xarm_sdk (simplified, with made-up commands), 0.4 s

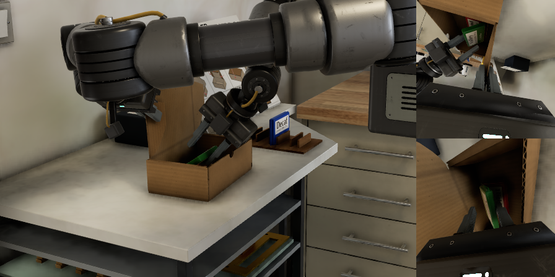R 544 20 974, 64 8 -76, -76 -9 -64, 44. L 600 112 1065, 3 -82 -57, 100 7 -4, 7. Camera -226 1183 1403, 52 -81 -28, -84 -54 -3
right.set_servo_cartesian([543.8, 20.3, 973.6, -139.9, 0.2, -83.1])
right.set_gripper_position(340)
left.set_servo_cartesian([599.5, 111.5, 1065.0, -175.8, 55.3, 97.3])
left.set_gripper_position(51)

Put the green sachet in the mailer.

right.set_servo_cartesian([530.0, 18.8, 997.5, -139.9, 0.2, -83.1])
left.set_servo_cartesian([599.7, 112.2, 1063.4, -175.6, 55.0, 97.6])
left.set_gripper_position(0)
